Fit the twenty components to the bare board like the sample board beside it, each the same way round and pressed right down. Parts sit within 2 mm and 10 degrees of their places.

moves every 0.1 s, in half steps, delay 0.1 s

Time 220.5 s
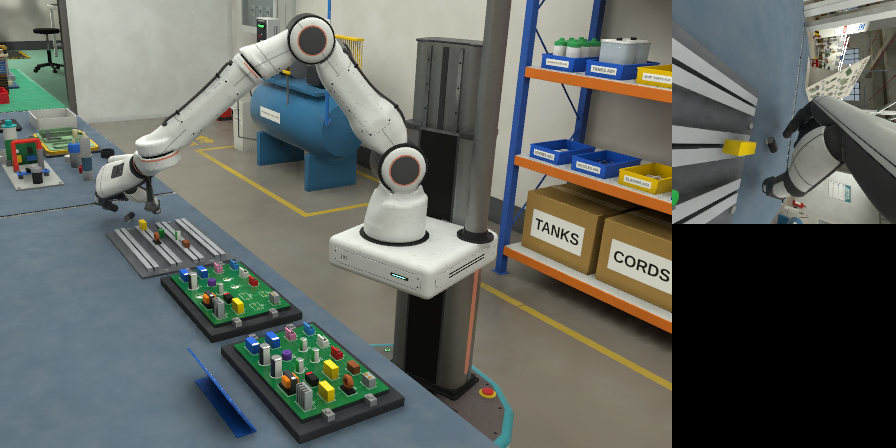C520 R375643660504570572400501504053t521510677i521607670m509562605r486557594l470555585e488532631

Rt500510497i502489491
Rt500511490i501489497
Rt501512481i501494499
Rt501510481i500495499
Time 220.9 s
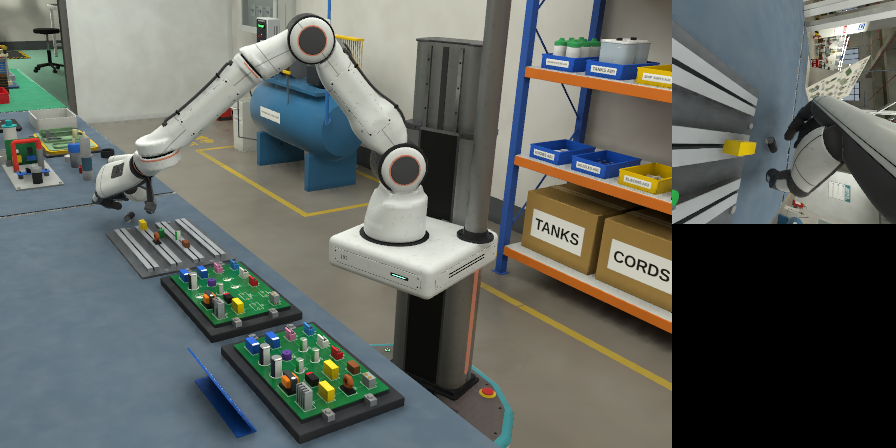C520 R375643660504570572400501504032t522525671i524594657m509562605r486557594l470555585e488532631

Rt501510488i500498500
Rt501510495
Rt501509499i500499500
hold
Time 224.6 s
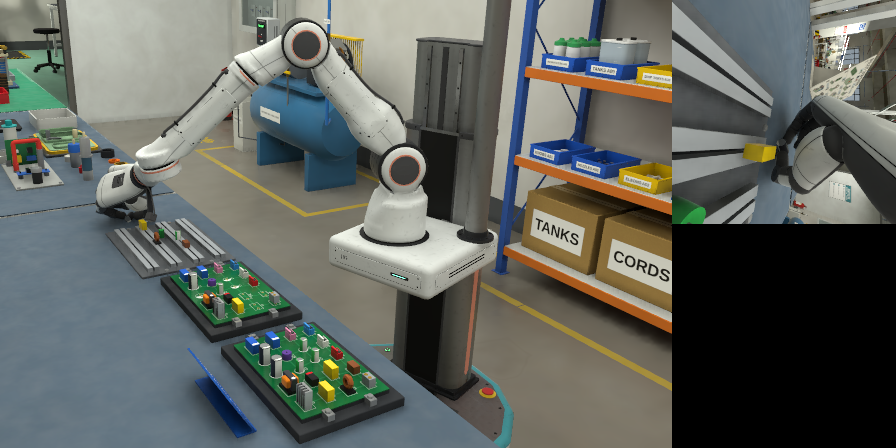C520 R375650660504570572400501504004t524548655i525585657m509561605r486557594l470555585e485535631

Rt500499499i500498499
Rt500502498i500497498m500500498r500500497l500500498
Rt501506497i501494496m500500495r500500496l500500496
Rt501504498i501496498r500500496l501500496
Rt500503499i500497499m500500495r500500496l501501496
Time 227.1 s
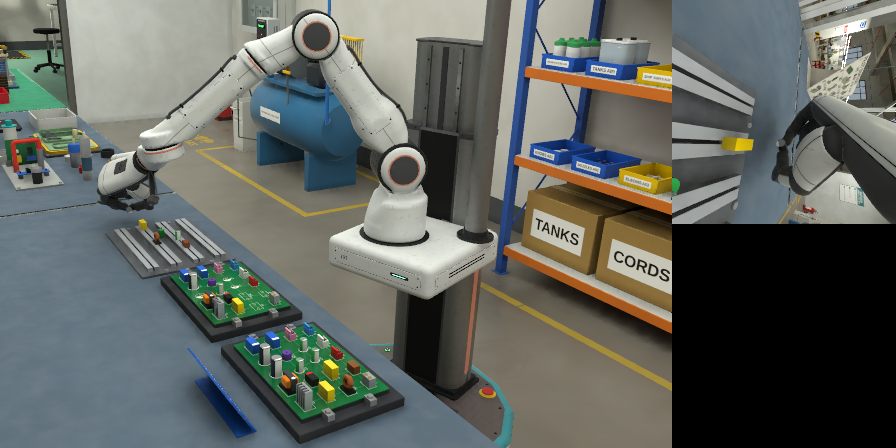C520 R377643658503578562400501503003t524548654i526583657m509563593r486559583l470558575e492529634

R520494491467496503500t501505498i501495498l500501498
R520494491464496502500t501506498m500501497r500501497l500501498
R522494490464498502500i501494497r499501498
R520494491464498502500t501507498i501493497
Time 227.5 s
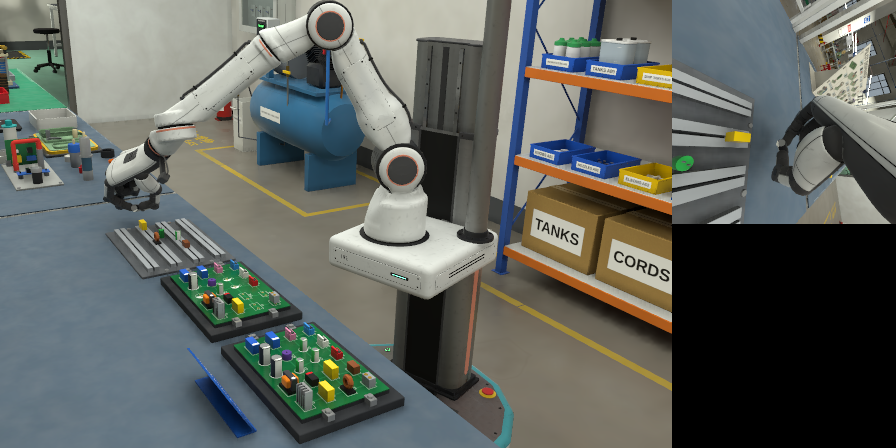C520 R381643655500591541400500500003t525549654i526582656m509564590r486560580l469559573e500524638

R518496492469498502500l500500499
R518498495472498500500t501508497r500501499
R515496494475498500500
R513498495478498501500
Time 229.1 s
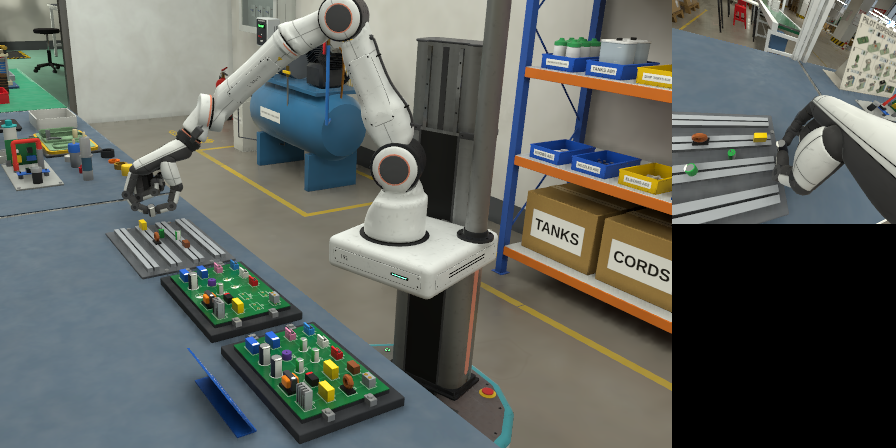C520 R393643645500594467400498495003t524549655i526582657m509564589r486561579l468559572e506522650

R519502489462496498500
R519504489462496498500
R519504489464496497500
R521504488466496496500
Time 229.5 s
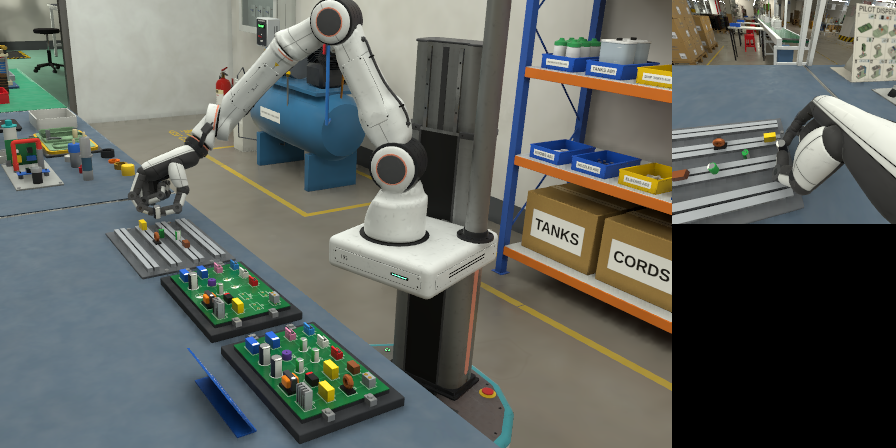C520 R397643641502582443400497493003t524549655i526582657m509564589r486561579l468559572e501525656

R518504492469498497500
R514504492474498499500
R510502494483498498500
R507502496490500499500t501506497i501494497
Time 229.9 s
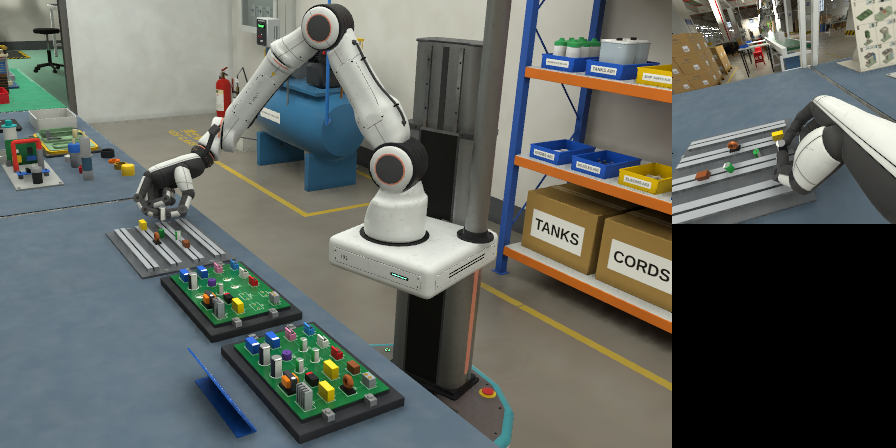C520 R400643639504570429400497492003t524549655i526582657m509564589r486561579l468559572e497529661

R503500498t501504498i501496498
Rt501503498i501497498m500500502r500500501l501500501
Rr500499502l501500502
Rm500499503
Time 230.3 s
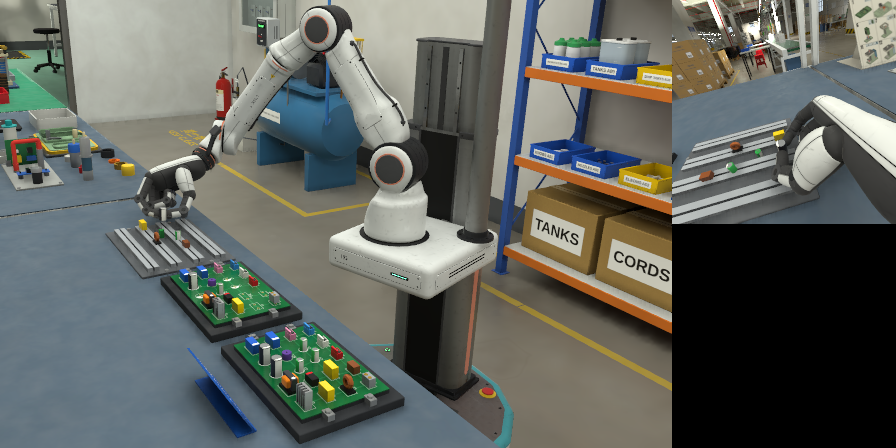C520 R400643639503569428400497493003t525548654i526582657m509564590r486560581l469559573e496529661

Rt500504499
hold
hold
R502500496504500500500
R502502496508500498500
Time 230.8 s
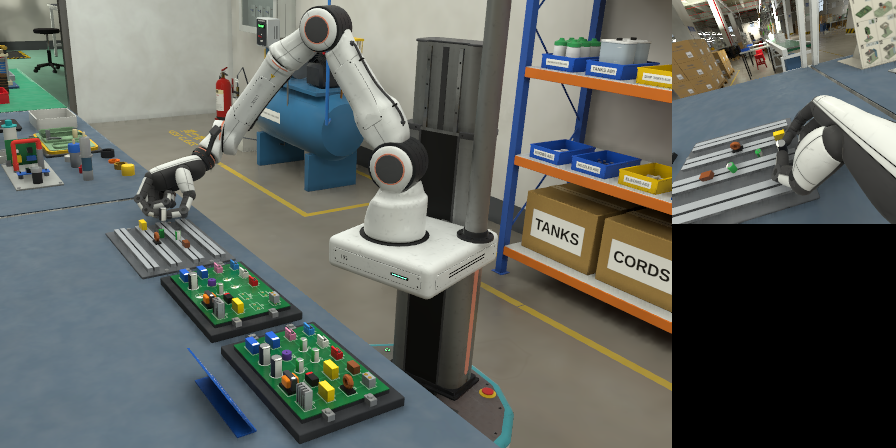C520 R400643639504569428400497493003t524548655i526582657m509563592r486560581l469559574e497529661

R502504496506500499500
hold
R502502499
hold
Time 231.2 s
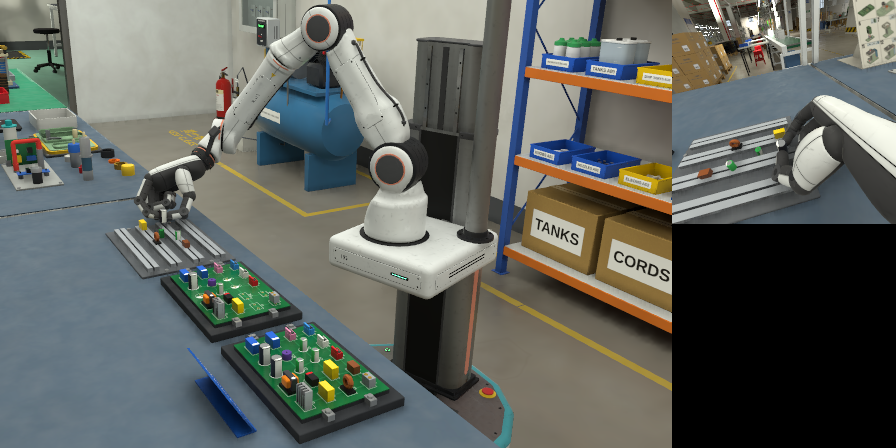C520 R400644638504571430400498493003t524548655i526582657m509563592r486560581l469559574e497528660

hold
hold
R502500499
R500502500
hold
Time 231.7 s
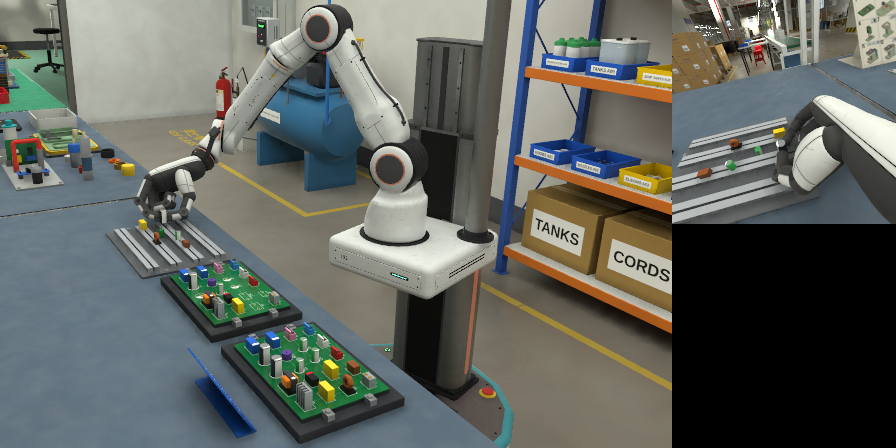C520 R400645638504572430400498493003t524548655i526582657m509563592r486560581l469559574e497528660

R502500499
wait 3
R502500499
hold
hold
R500500500
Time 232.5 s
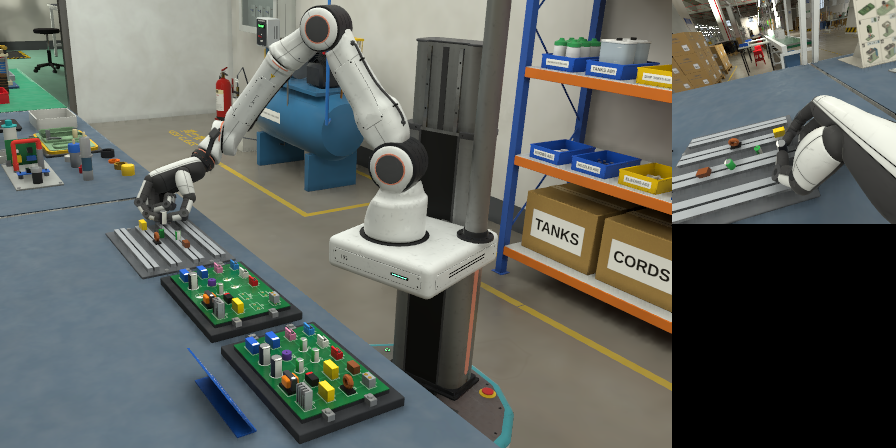C520 R400645638504572430400498493003t524548655i526582657m509563592r486560581l469559574e496529660

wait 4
R502500499
hold
hold
hold
R502500499
R502502499
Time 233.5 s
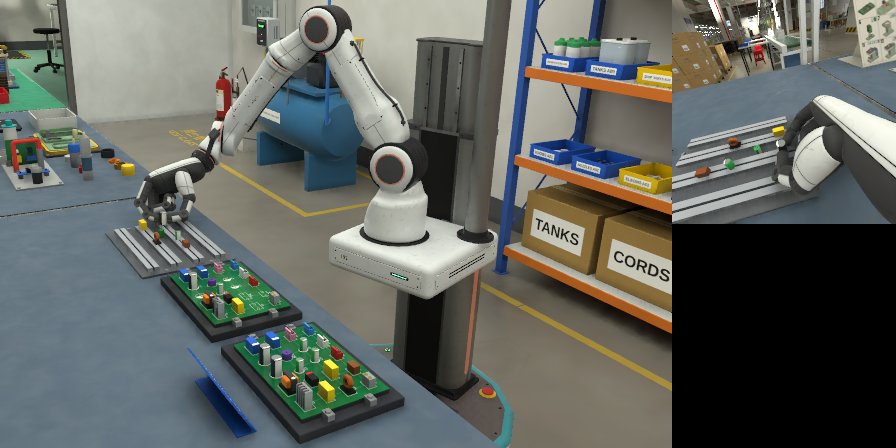C520 R400646638504572430400498493003t524548655i526582657m509563592r486560581l469559574e496529660

hold
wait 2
R502500499
hold
R502500499
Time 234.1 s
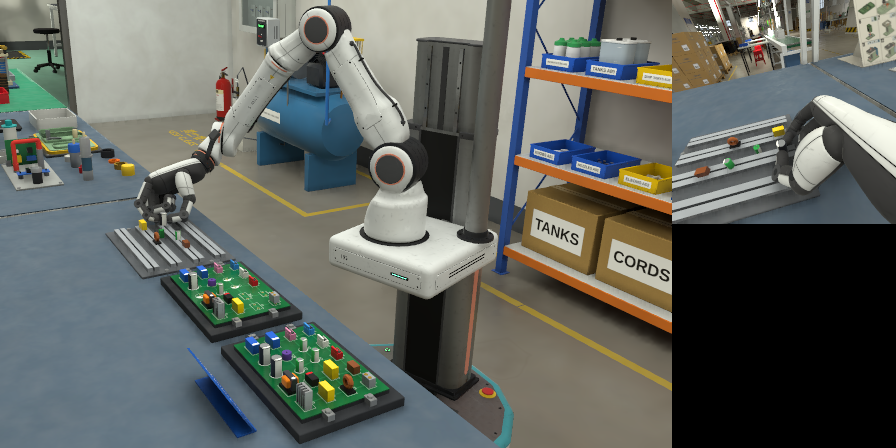C520 R400646638504572430400498493003t524548655i526582657m509563592r486560581l469559574e496529661

hold
hold
R502500499
R502502499
hold
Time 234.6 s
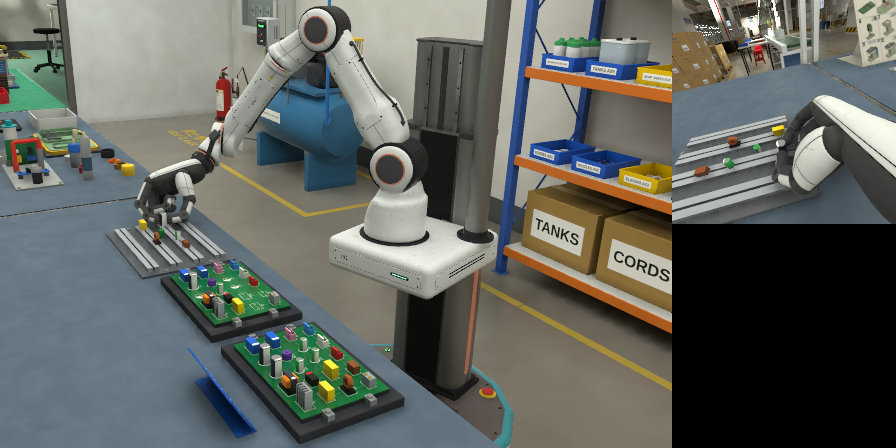C520 R400646638504571430400498493003t525549654i526583657m509563592r486560581l469559574e496529661

Rt501504499r500500501l501499501
Rt501505498i500496498r500500499l501500500
Ri500495498m500501499r500501499l501500499
Rt501506498i501494498m500501498r500501498
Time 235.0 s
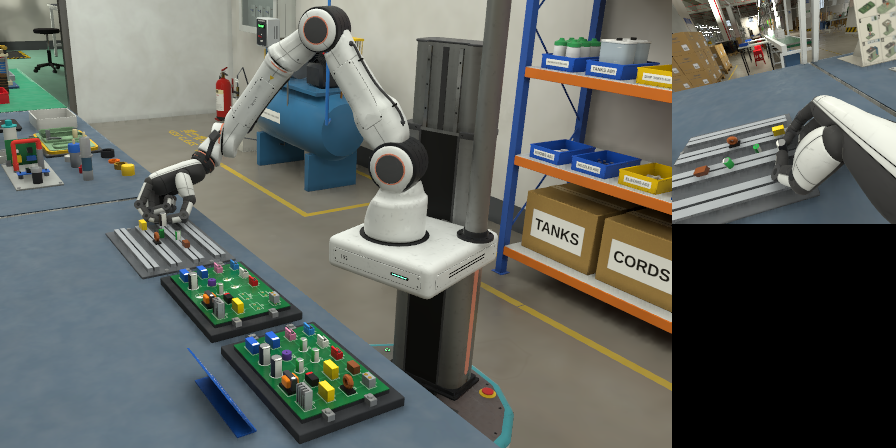C520 R400647638504572430400498493003t525549654i526583656m509563592r486560581l469559574e496529661

Rt501507497
Rt501505498i501495498
Rt500502499i500498499m500500501
Rt500499500i500501500r500500501
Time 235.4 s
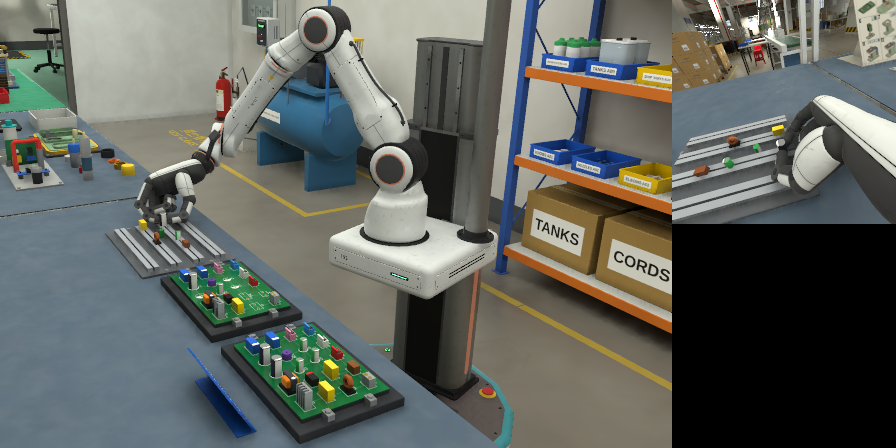C520 R400647639504572430400498493003t525549654i526582657m509564590r486561580l469559573e496529661

R502498499t500498500i500502500
Rt500498500i500502500
Rt500497500i500502500
Rt500495500i499506500m500499502r500499502l500499502
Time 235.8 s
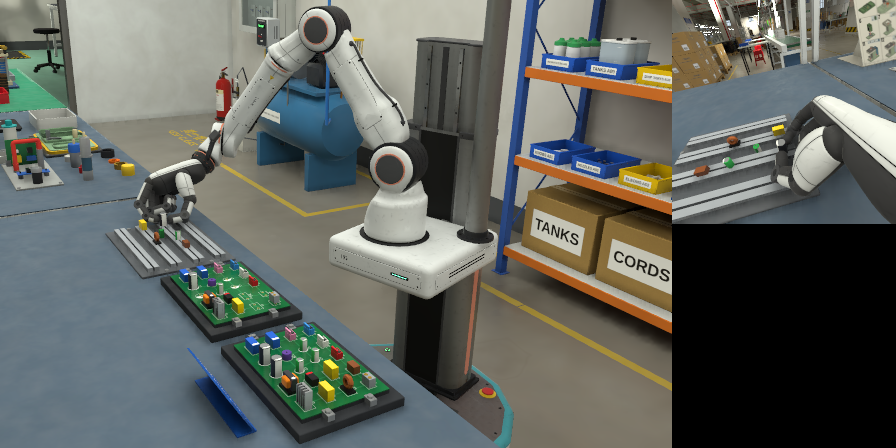C520 R400647638504572430400498493007t525546654i526585657m509564591r486561581l469559573e496529661

Rt499497500m500499507r500497504l501497504
Rm500498510r500499504l501498507
Rm500499510r500496506l500499505
Rm500500507r500497505l500500503
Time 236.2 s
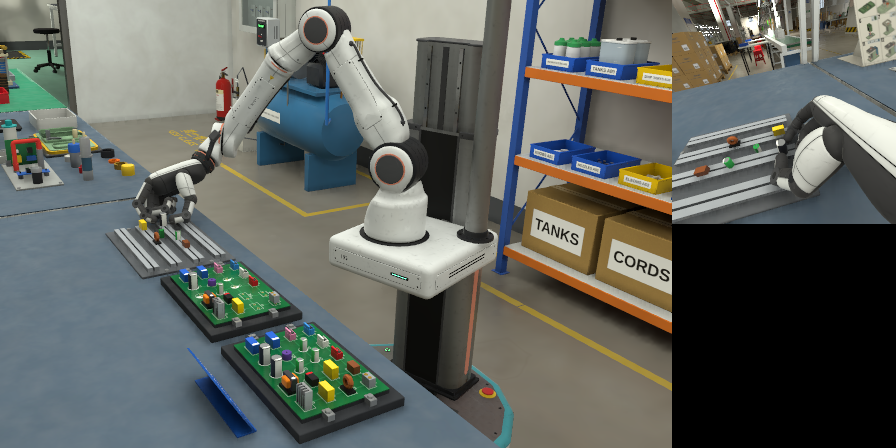C520 R400646638504572430400498493012t524543654i525590657m509562601r486558586l469556579e496529661

Rr500498505l500500502
Rm500500502l501500502
Rr500500502l501500502
Rr500501502l501500503
Rr500501502
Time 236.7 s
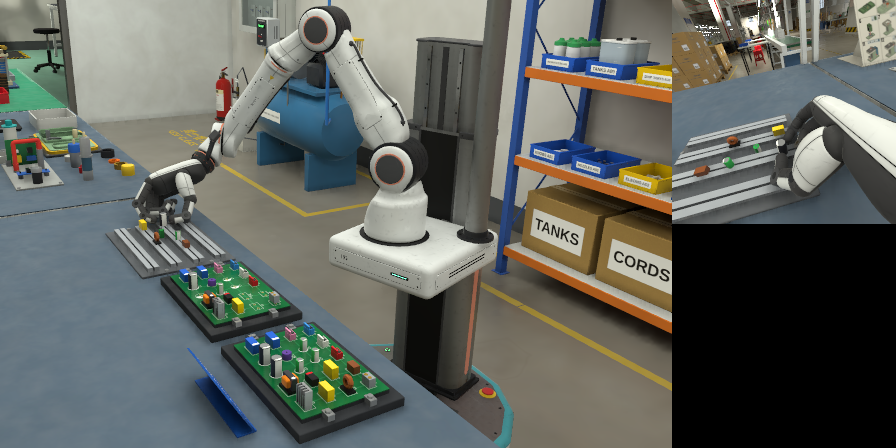C520 R400646638504572430400498493012t524543654i525591657m509562605r486556592l470556583e496529661

R502494499
R502486499502498499500
R502466499506496499500l500499501
R501448497510494501500
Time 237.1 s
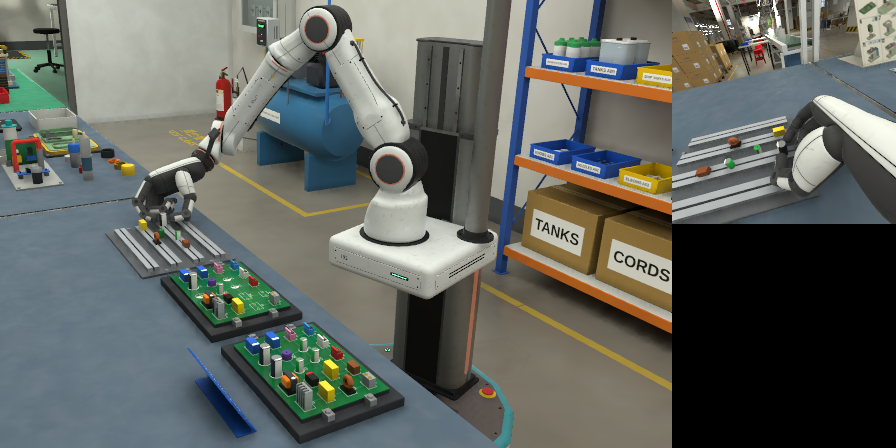C520 R400643639505573432400499491012t524543654i525591657m509562605r486557593l470556584e498528659

R500434496518490504500
R500434496526484501500
R500444496531480503500
R502464495532478505500
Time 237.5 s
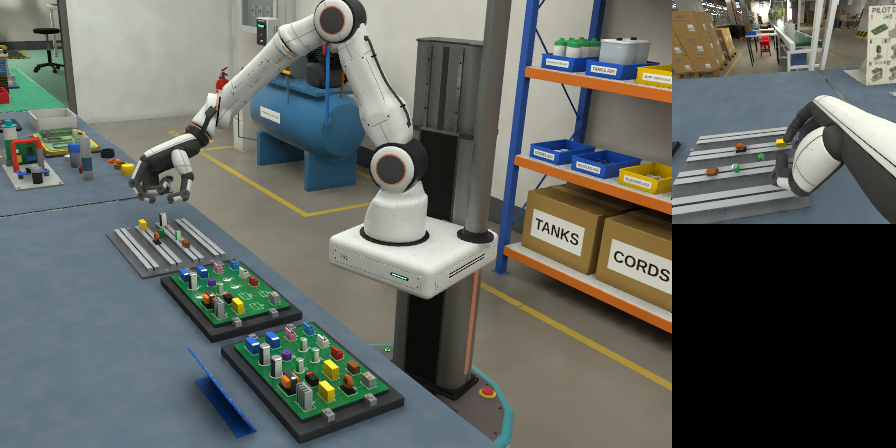C520 R400631639510584446402499481012t524543654i525591657m509562605r486557593l470555585e506522654

R501478493534476508500
R501490493534476508500
R502494495534478511500
R503496494532478512500
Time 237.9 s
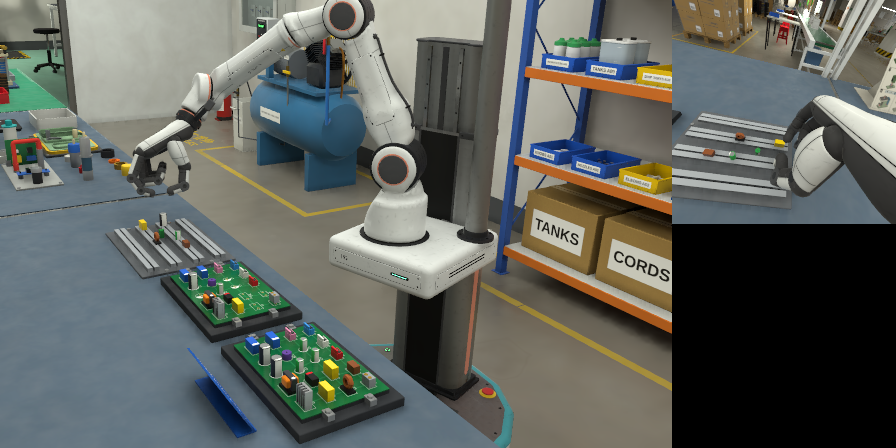C520 R400629639511595471407500464012t524543654i525591657m509562605r486557593l470555585e510520649

R505496493532478512500
R504496495530480513500
R504498495525482511500
R504498495519486510500
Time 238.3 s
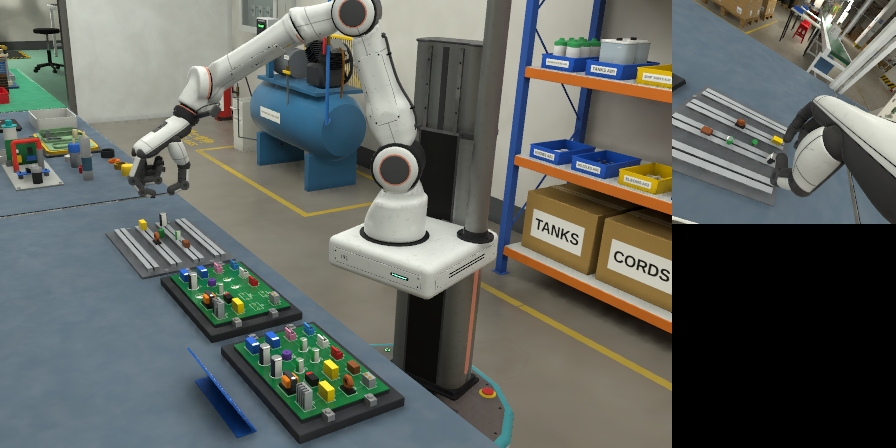C520 R401629639505600494413501450012t524543654i525591657m509562605r486557593l470555585e514518646

R503500498511492507500
R502498499505496504500
hold
hold
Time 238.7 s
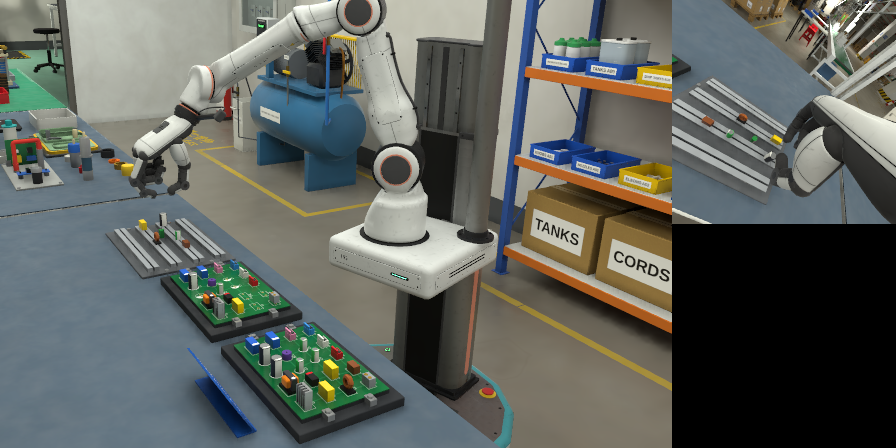C520 R401629639502600500415501447012t524543654i525591657m509562605r486557593l470555585e516518645

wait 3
Rt500499502i499501503
Rt500491510i497513513
Rt499469522i496535521
Rt500457520i496548515
Rt498456510i500540505
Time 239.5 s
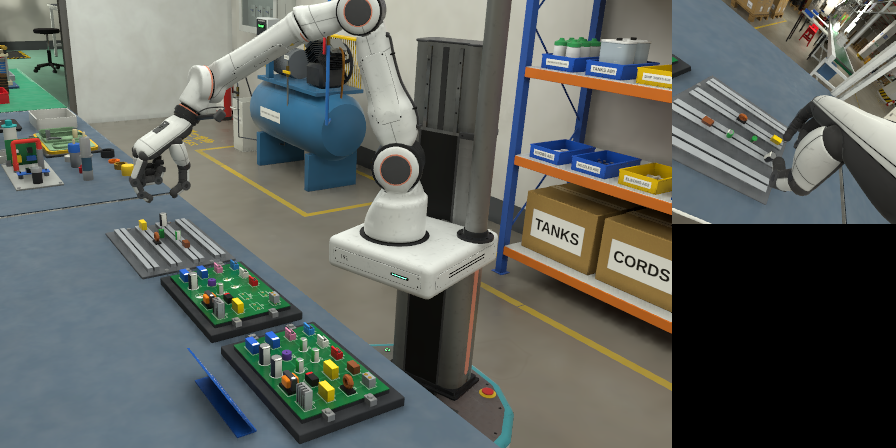C520 R401629639502600499415501447044t524524672i520616676m509562605r486557593l470555585e516518645

Rt498470500
Ri502508498
Rt499494498
hold
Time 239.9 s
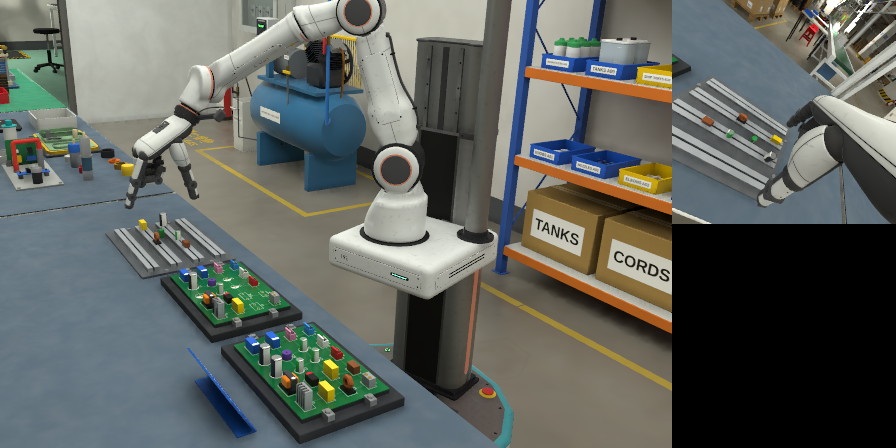C520 R401629639502600499415501447097t522486676i521647676m509562605r486557593l470555585e516518645

Ri500501500
R502500499500504500500t500510501i500487502
R501504497500508500500t500516501i500481502
R500508496500510500500t500516501i500483501
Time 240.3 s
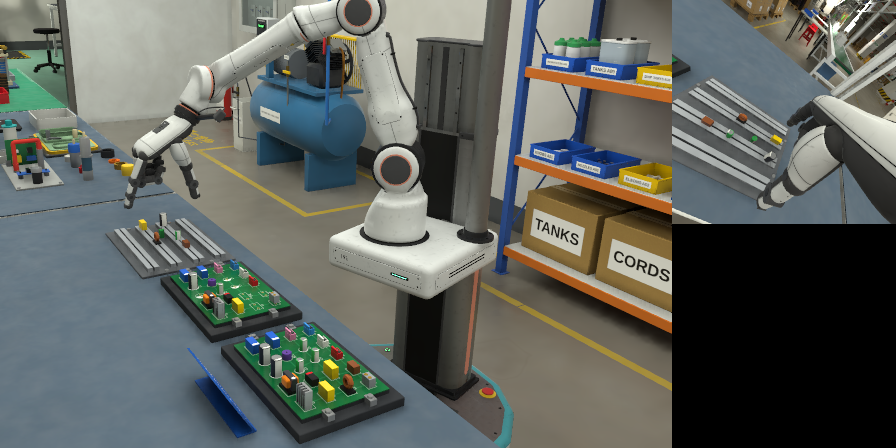C520 R401629639502600499414501448090t522490676i522640678m509562605r486557593l470555585e516518645

R501512497t500513500i500488500
R500512500502504499500t500513500i500488500
R500510500t500514500i500487500
R500506500t500513500i500487500
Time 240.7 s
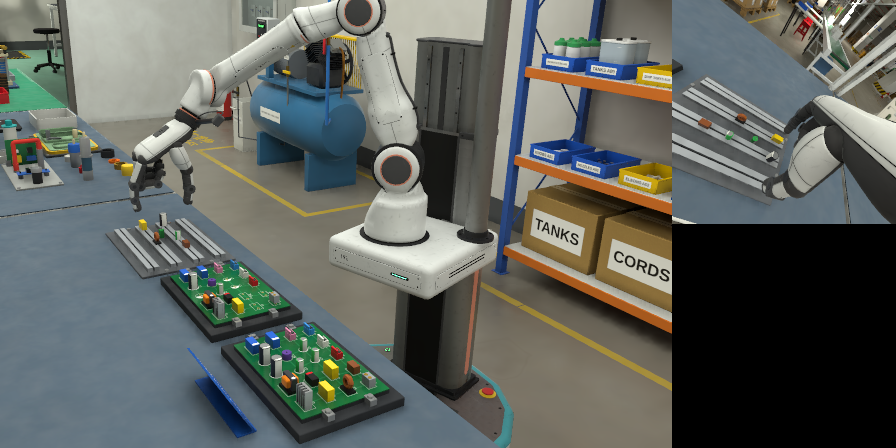C520 R400632639503600500412502452061t522509676i522621678m509562605r486557593l470555585e515518645

R502502499t500511500i500488500
R502500499t500510500i500488500
Rt500509500i500490500
Rt500509500i500496500
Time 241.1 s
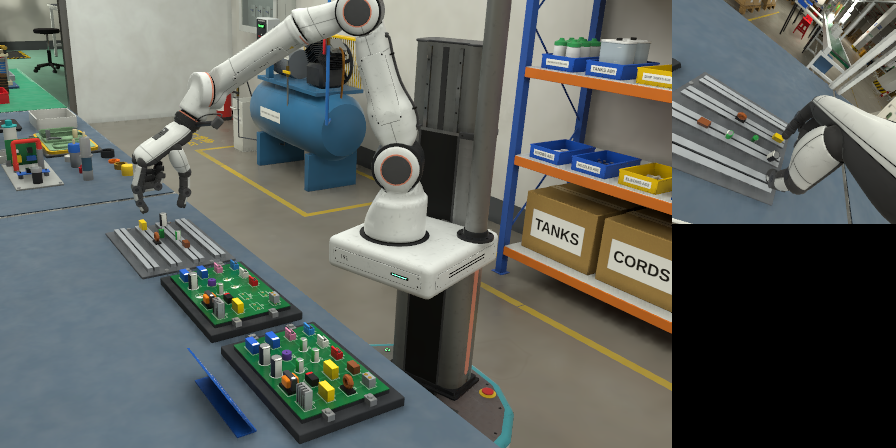C520 R400633639503600500412502452039t522523676i522606678m509562605r486557593l470555585e515518645

Rt500498500
Rt500509499i501488498m500500498r500500498l500501498
Rt500501500i500498500m500500501r499500500l501500500
Rt499504500
